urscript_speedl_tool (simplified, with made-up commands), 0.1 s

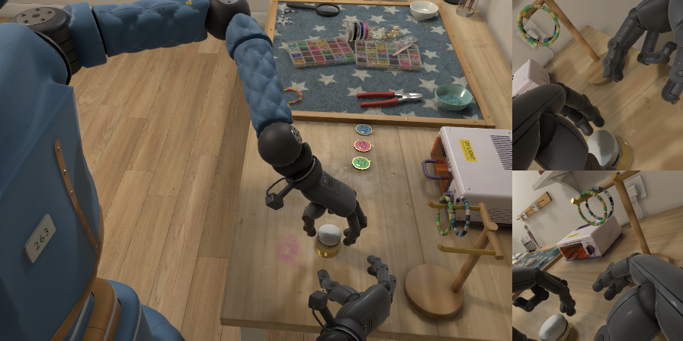R 156 671 419, -18 43 88, 98 0 20, 72, tips 17 3 123, 28 91 125, 6 91 125, -13 40 67. L 135 685 512, 0 100 0, -99 0 17, 50, tips 17 -13 123, 27 -80 125, 6 -80 125, -13 -40 66. Camera 742, 0 71 70, 100 1 0

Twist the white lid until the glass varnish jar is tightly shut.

right: speedl(in_tool([-0.052, -0.001, 0.045, 0.06, 0.05, -0.02]), a=5)
right: rq_move(65)
right: set_thumb([0.000, 0.000, 0.000])
right: set_index([0.000, 0.000, 0.000])
right: set_middle([0.000, 0.000, 0.000])
right: set_ring([0.000, 0.000, 0.000])
left: speedl(in_tool([-0.005, -0.004, -0.001, 0.04, 0.02, -1.35]), a=5)
left: rq_move(123)
left: set_thumb([0.000, 0.000, 0.000])
left: set_index([0.000, 0.000, 0.000])
left: set_middle([0.000, 0.000, 0.000])
left: set_ring([0.000, 0.000, 0.000])
